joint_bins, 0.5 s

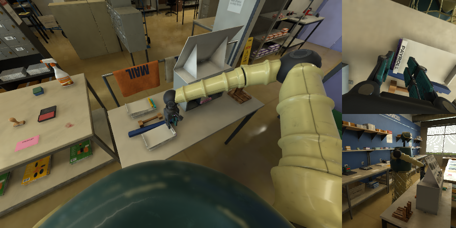R joints 101 20 64 117 -91 -65 -121, 562 67 115, 0 0 -100, -59 81 0, 38. Torso joints 764. Base. Head 8 51. Camera 125 10 766, 62 8 -78, 14 -99 0

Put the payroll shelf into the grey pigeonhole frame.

121 126 125 125 120 131 130 67 130 128 128 128 128 128
